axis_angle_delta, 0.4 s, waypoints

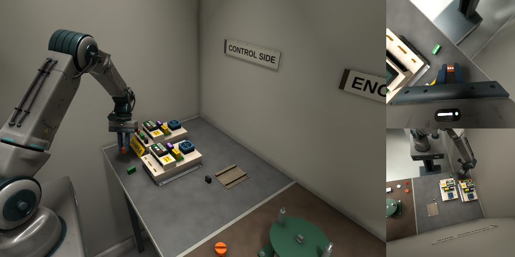R 386 337 74, -23 -30 -93, -79 61 0, 17. Camera 246 -512 670, 42 74 -53, 86 -50 -2

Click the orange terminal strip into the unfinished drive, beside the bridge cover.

position: 1.4 -2.1 0.9; rotation: 0.00 0.00 1.00 25.8; gripper: 0.0
